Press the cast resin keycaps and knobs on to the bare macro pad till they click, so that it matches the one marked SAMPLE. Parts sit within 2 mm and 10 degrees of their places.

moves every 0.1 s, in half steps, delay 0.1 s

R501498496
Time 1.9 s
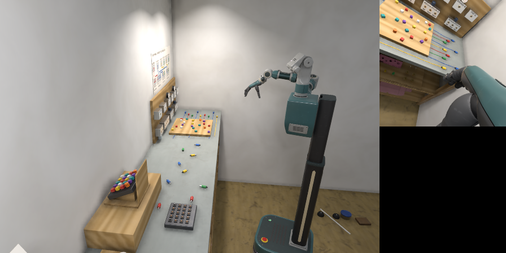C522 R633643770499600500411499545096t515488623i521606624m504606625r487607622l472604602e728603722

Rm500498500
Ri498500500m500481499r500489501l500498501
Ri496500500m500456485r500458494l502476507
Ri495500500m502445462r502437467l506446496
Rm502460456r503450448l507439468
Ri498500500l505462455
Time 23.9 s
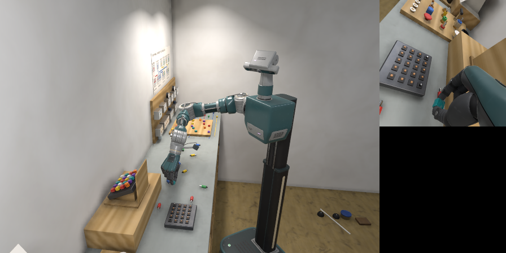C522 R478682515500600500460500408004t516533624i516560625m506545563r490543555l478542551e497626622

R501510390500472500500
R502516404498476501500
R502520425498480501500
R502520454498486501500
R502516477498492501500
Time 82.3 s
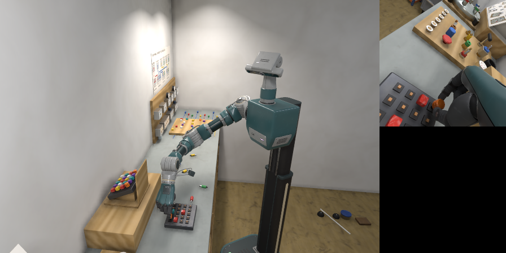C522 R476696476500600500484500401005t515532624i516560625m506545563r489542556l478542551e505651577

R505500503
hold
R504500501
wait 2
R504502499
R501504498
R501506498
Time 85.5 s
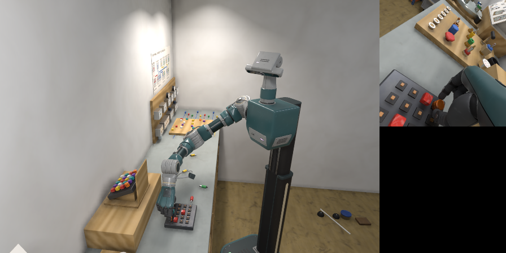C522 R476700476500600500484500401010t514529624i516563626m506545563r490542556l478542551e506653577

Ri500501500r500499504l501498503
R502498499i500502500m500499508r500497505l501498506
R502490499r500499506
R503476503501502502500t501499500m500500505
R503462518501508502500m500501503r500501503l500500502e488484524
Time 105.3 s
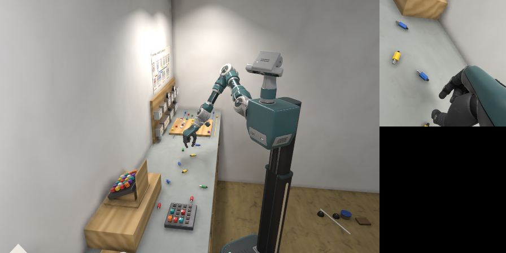C522 R500686628500600500407500464011t516528624i515565626m507543574r490540566l478539559e565576667

R533500611502522499500
R535500611500522500500
R537500610500522500500
R537500610502522499500
R538500608502522499500
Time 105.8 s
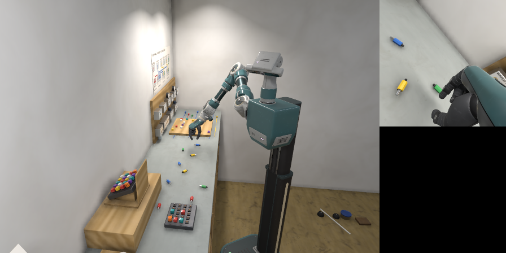C522 R509686658500600500402500482011t516528624i515565626m507543574r490540566l478539559e582574667

R540500607501522498500
R543498609500522500500
R545498608500520500500
R546500606502520499500
R545502604502522499500
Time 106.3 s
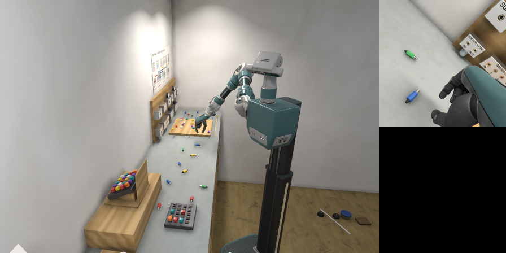C522 R521686687500600500400500501011t516528624i515565626m507543574r490540566l478539559e591574666

R545504604502522499500
R547510603500522500500
R549518601500522500500
R546526589502520499500
R537532573502518499500
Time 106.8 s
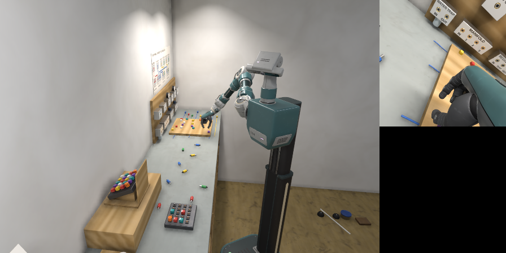C522 R534689714499600500402499521011t516528624i515565626m507543574r490540566l478539559e592580668

R524532547502512499500
R513526523502508499500
R504518507
R502508499501502498500
hold
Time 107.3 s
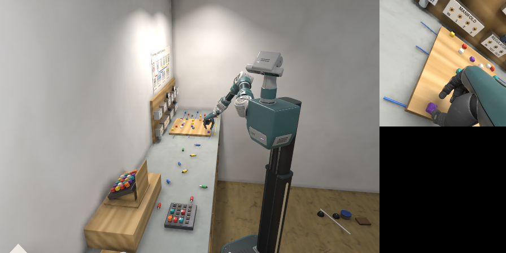C522 R538696724499600500404499529011t516528624i515565626m507543574r490540566l478539559e592588670

hold
hold
R501512496500502500500t499497501i500503500
R503524495500506500500
R501526496t500498500i500503500
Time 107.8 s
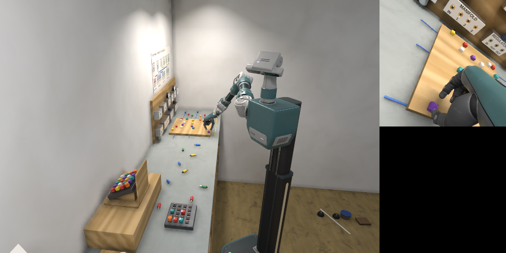C522 R539698724500600500405500530014t515526625i515567626m507544574r490540566l478539559e591589671

R499520496
R499512496
R499506496
R499502496
hold
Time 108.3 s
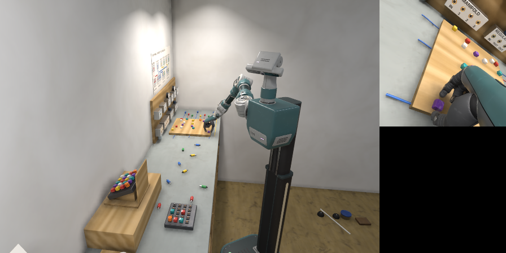C522 R539702724500600500405500532016t515525624i515569626m507544574r490540566l478539559e592593671

hold
Rt500503500i500496500
Rt500505500i500494500
Ri500494500
Rt500504500i501494500
Rt500504500i501494500
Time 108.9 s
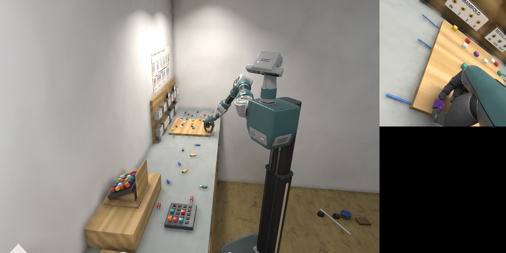C522 R539702724500600500405500532008t515530624i515563626m507544574r490540566l478539559e591593671

Ri501494500
Rt500502499i500496498
R499492498t500509497i501490496m500500498r500500498l501500498
R499484498t501516495i502485494m500500497r500500497
R499472496t502518494i503484494m500500497r500500497l501500497
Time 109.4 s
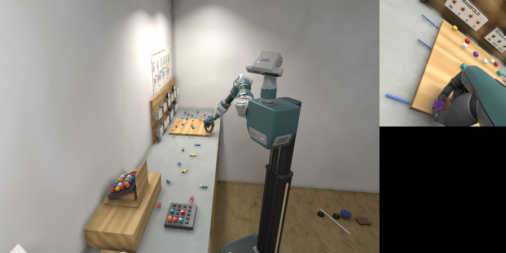C522 R539701724500600500405500532005t515531624i516559625m507544573r490540565l479539558e591593671

R498466494m500500497r500500497
R501476496m500500497r500500497l501500498
Rt502516495m500500497r500500497l500500498
Rm500500497r500500497l500500498
hold
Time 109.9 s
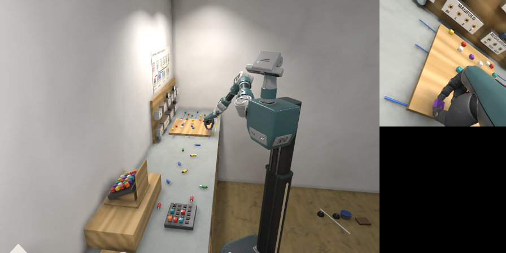C522 R539696724500600500405500532004t515532624i516559625m507544568r490540561l479539555e592588670

R496496495m500500497r500501497l500501498
R490482486
R479466477m500500497l500501498
R458460454500498500500
R438462432m500501498r500501499l500501499
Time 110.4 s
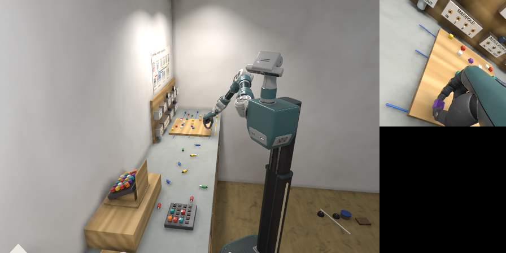C522 R536692721500600500405500532004t515532624i516559625m507544564r490541558l478541552e591584669

R427470417
R425480411
R426488406501498502500t503516495r499501499
R430492403
R435496400500498500500
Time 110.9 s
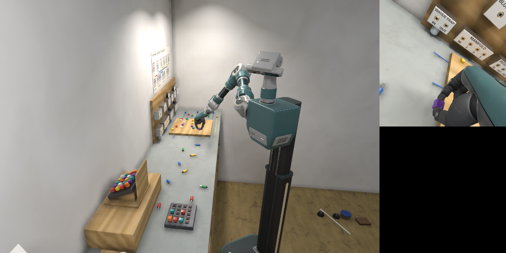C522 R517686699500600500405500530005t516532624i516559625m507545562r490542556l478541551e587575667

R438498397500498500500
R440500396e466506505
R446500395498498501500e460508505
R449500392500498500500
R452498389500498500500
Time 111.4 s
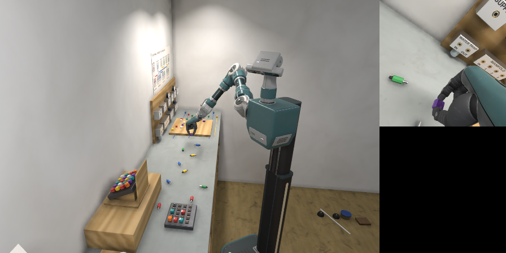C522 R501686673500600500404500529005t516532624i516559625m507545562r490542556l478542551e580575667

R458498387500498500500
R463498388
R465498387501498502500
R468500386
R472500385500496500500
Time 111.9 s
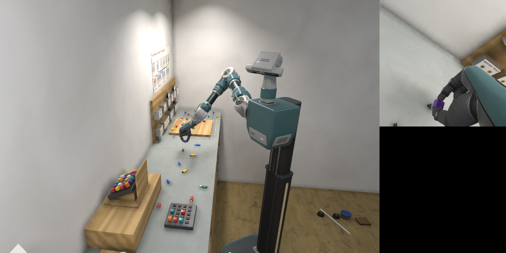C522 R491686644500600501404500528005t516532624i516559625m507545562r490542556l478542551e569582669

R476500382
R478498384
R482498383
R484498382500498500500
R486500381
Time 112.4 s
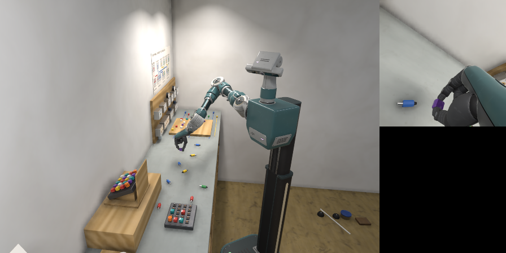C522 R484686613500600500403500526005t516532624i516559625m507545562r490542556l478542551e551597669

R490500382501498502500
R492500382
R494498381500498500500
R494498381500498500500e417572425
R496500383
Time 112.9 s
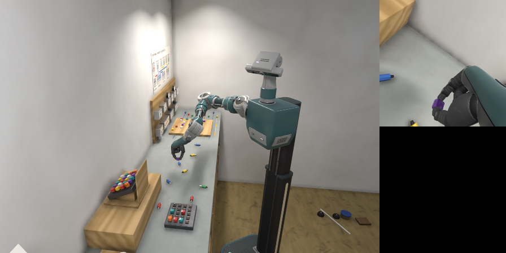C522 R481686582500600500403500525005t516532624i516559625m507545562r490542556l478542551e528620657

R496498383501498502500
R500500382
R500498382
R500498382500498500500e449538392
R500498382e455528390
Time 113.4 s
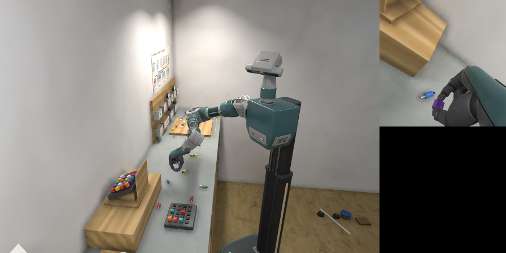C522 R480686552500600501403500524005t516532624i516559625m507545562r490542556l478542551e510636631

R501500384e465524387
R501500384498498501500e475522387
R500498382499496502500e481514387
R501500384e487510387
R500502382e496506387
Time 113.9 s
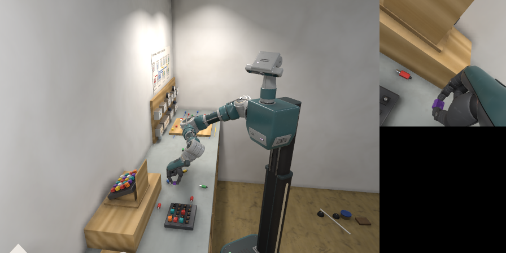C522 R479686521500600500402500521005t516532624i516559625m507545562r490542556l478542551e501643601

R498506382500498500500
R497512385
R498520388
R498530405499498502500
R499534428
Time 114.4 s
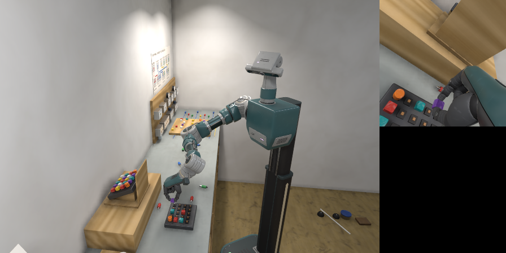C522 R478690491500600501402500520005t516532624i516559625m507545562r490542556l478542551e503644571

R499532459e514502461
R499524482
R501512496
R502504499
hold
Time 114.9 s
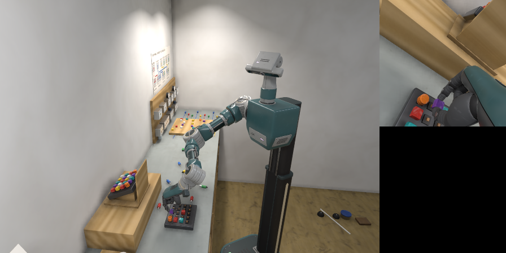C522 R477696483500600500402499520005t516532624i516559625m507545562r490542556l478542551e506645561

hold
R502500501
R502502501
R500510500499496498500
R498520499499492498500
R498520501500492500500
R500512500
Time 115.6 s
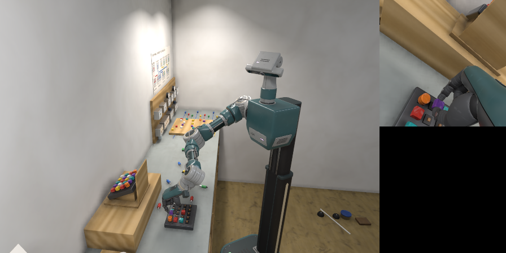C522 R477698483500600500401500517005t516532624i516559625m507545562r490542556l478542551e506646562

R504506499
R504506499
R504508499
R502510499
R502508499
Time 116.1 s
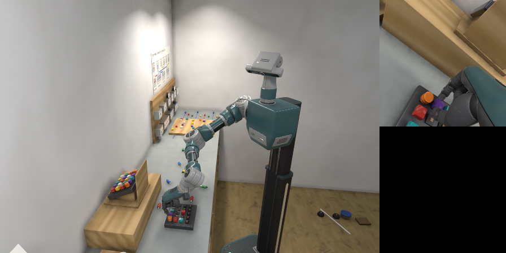C522 R476701483500600500401500515005t516532624i516559625m507545562r490542556l478542551e507647562

hold
R502500499
R502496499
R502494499
hold
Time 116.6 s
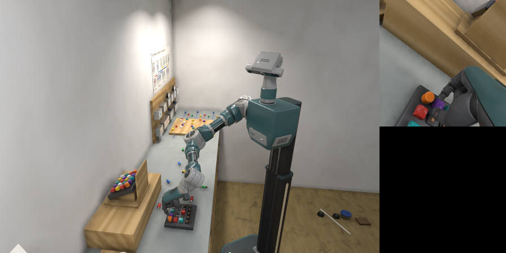C522 R476701483500600500401500515005t516532624i516559625m507545562r490542556l478542551e507647562

hold
Rt501513496i501488496r500501500
Rt500504499i500496499
Rt500499500i500501500r500499500
Rt500499500r500499500
Rt500498500i500502500
Rt500498500i500502500
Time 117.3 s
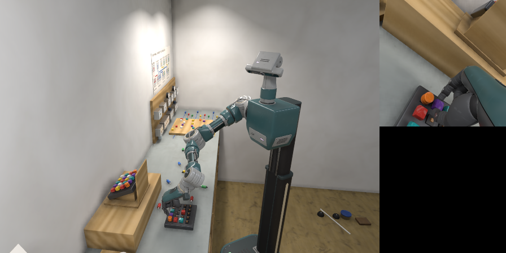C522 R476701483500600500401500515008t516530624i516561625m507545562r490542556l478542551e507647562

Rt500498500i500502500
Ri500503500m500500501r500500501l500500501
Rt499500500m500499505r500499504
Ri499502500m500499506l501498505
Rr500499507l501499503
R504490501i499501500m499498504l500499502
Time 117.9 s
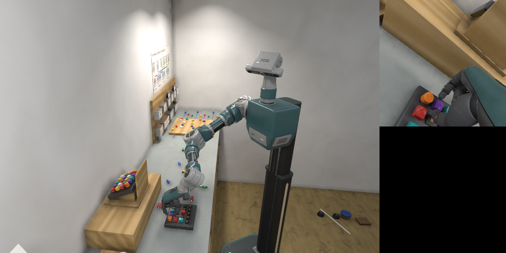C522 R476701483500600500401500515011t515528624i516565625m507544567r490541560l478541553e507647562

R503476503m499498504r500500504l501498503
R505460517500502500500r500500502
R506450536500504500500m500500502
R510450566500506500500m500501502l500500501e475484559
R511458592500506500500e475488582
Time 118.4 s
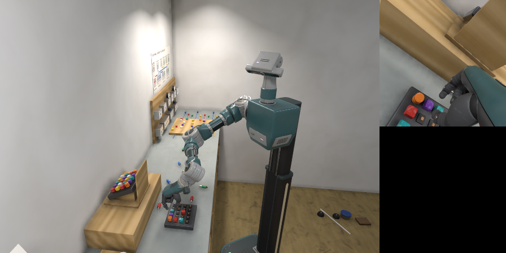C522 R477694486500600500401500517011t515528624i515566626m506542572r490540566l479538558e505645566

R512470609500506500500l500501501e481496597
R513480613501506498500m500501501e489500601
R511490613501506498500m500501501l500501501e497500601
R508496612502506499500m500501501e503496607
R508500612502506499500e509492607
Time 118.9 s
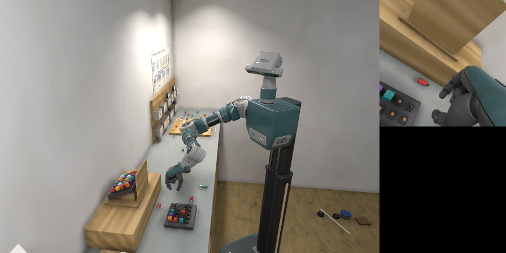C522 R479686513500600499402500522011t515528624i515566626m506543574r490540566l479539559e500643591

R508502612502506499500e515490608
R504500613502506499500e522484610
R502500612500506500500e529478610
R502498612500506500500e536472606
R502500612502506499500e542466607
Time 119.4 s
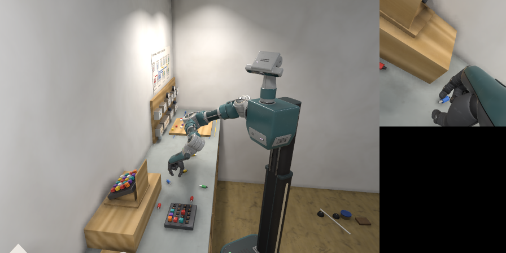C522 R480686543500600500404500527012t515528624i515566626m506543574r490540566l479539559e505640619

R500498612502506499500e550460604
R499500610499506498500e555450601
R499500610499506498500
R498498611500506500500
R496498611502506499500
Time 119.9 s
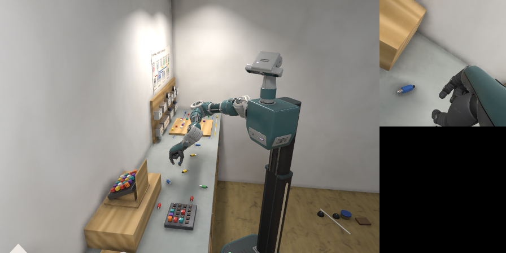C522 R480686573501600500405501532012t515528624i515566626m506543574r490540566l479539559e518629646

R496500611502506499500
R496500611500506500500
R494498612501506502500
R494498612500506500500
R494498612500506500500
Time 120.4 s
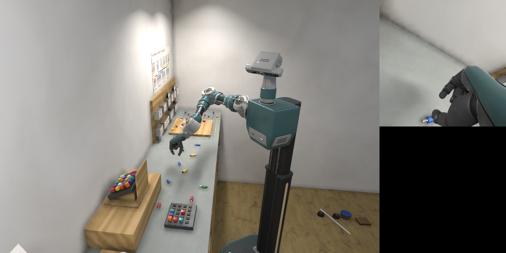C522 R478686603500600500407500537012t515528624i515566626m506543574r490540566l479539559e537611663

R494498612500508500500
R494500612
R493500610500506500500e551456513
R494498612500506500500
R492498612501508502500
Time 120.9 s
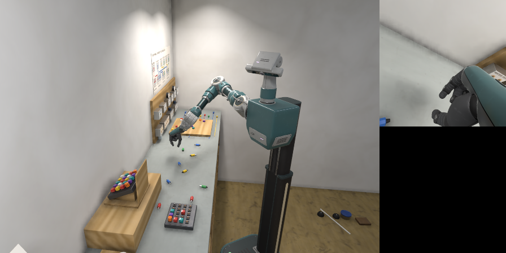C522 R476686632501600500409501542012t515528624i515566626m506543574r490540566l479539559e552595669

R492500612502506501500
R493500610500506500500
R493498610500506500500
R491498610500506500500
R494500612502506499500
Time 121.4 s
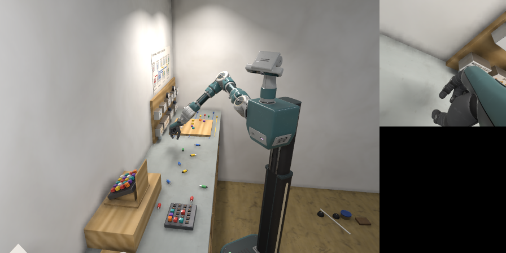C522 R474686662500600500412501547012t515528624i515566626m506543574r490540566l479539559e559588670

R494500612502506499500
R493500610500506500500
R493500610501506502500
R495504609501508502500e475522499
R498508611500508500500e478542504
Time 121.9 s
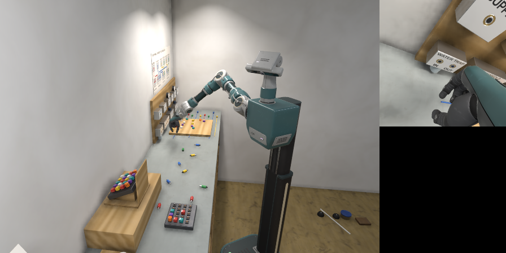C522 R471686692500600500414501551012t515528624i515566626m506543574r490540566l479539559e556586668

R496512607500506500500
R496516590502504499500
R496520569
R499520540502502501500
R501514518
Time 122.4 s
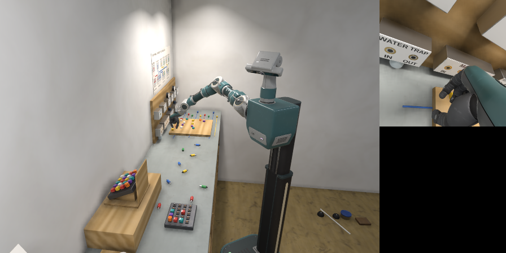C522 R470690718501600499417501556012t515528624i515566626m506543574r490540566l479539559e552598669

R503508503
hold
hold
hold
hold
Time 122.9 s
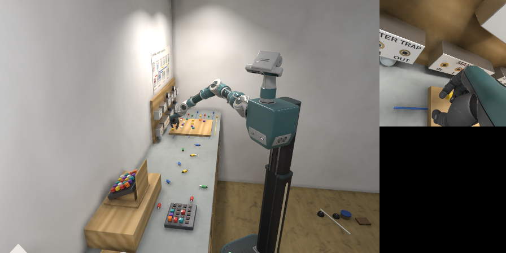C522 R470692721500600500417500556012t515528624i515566626m506543574r490540566l479539559e550601669

hold
R504496493
hold
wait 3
B498497500
B495492500
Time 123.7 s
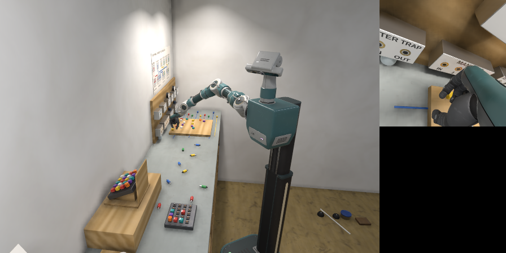C522 R470692721500600500417500556012t515528624i515566626m506543574r490540566l479539559e550600669

B491486500
B487480500
B483474500
B480469500
R503496497 B478466500
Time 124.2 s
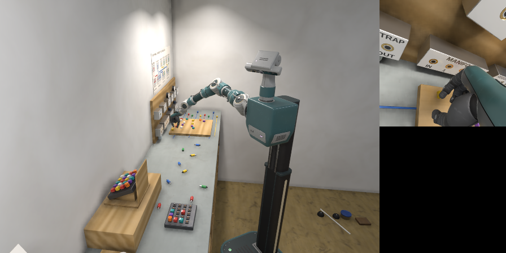C522 R471692730500600500417500556012t515528624i515566626m506543574r490540566l479539559e551601678

B476463500
B475460500
B473458500
B472457500
B472456500
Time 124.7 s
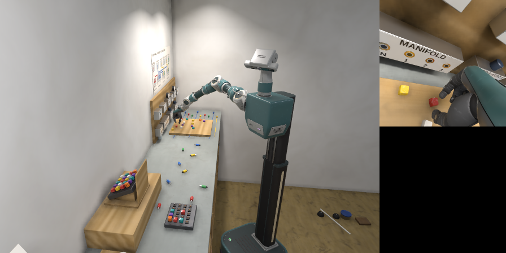C522 R475692753500600501417500556012t515528624i515566626m506543574r490540566l479539559e555601702

B472456500
B473458500
B474460500
B477463500
B479467500
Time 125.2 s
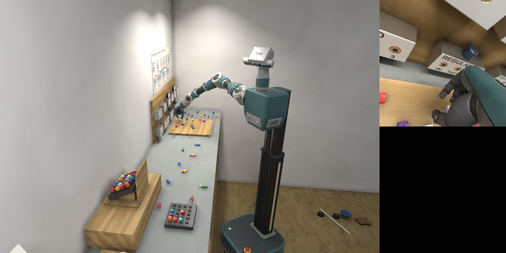C522 R479692780500600500417500556012t515528624i515566626m506543574r490540566l479539559e559600728

B482472500
B484476500
B488481500
B491486500
B495493500
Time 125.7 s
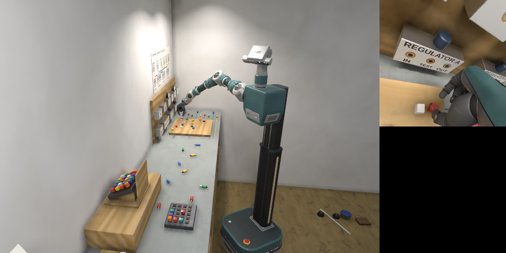C522 R481692797500600500417500556012t515528624i515566626m506543574r490540566l479539559e562600745

hold
hold
hold
hold
hold
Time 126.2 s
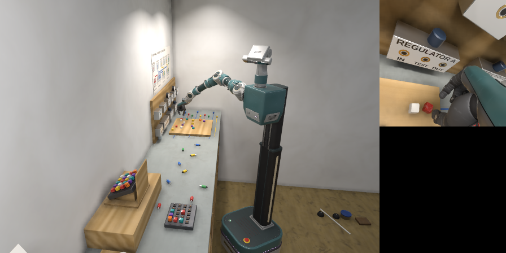C522 R482692798500600501417499556012t515528624i515566626m506543574r490540566l479539559e562600747

hold
hold
hold
R502524491500498500500t500497500i500503500
R499548490
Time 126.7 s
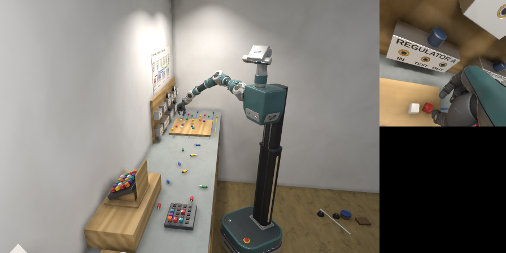C522 R482692799500600500417500556012t515528624i515566626m506543574r490540566l479539559e562600747

R497546490t500497500
R500526494
R505510495
R505504495
R503500495
